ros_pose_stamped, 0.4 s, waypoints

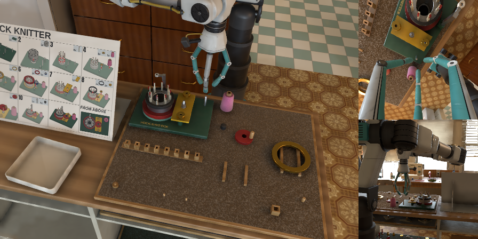R 415 -68 913, 0 0 -100, -100 -2 0, 35, tips 0 -24 200, 20 12 199, -21 12 200. Base. Camera 1214 7 1583, -68 -13 -72, -23 97 4
pose: {position: {x: 0.4151, y: -0.0682, z: 0.9130}, orientation: {x: 0.713, y: -0.701, z: -0.001, w: 0.001}}
gripper: {position: 0.0346}
thumb: {thumb_x: 0.0000, thumb_y: -0.0238, thumb_z: 0.1996}
index: {index_x: 0.0205, index_y: 0.0118, index_z: 0.1992}
middle: {middle_x: -0.0205, middle_y: 0.0117, middle_z: 0.1996}
base: {forward: 0.0000, left: 0.0000, turn_left: 0.000}

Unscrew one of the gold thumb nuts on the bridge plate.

pose: {position: {x: 0.4226, y: -0.1114, z: 0.9129}, orientation: {x: 0.324, y: -0.946, z: 0.000, w: 0.000}}
gripper: {position: 0.0350}
thumb: {thumb_x: 0.0000, thumb_y: -0.0240, thumb_z: 0.1996}
index: {index_x: 0.0208, index_y: 0.0120, index_z: 0.1993}
middle: {middle_x: -0.0201, middle_y: 0.0115, middle_z: 0.1995}
base: {forward: 0.0000, left: 0.0004, turn_left: 0.000}
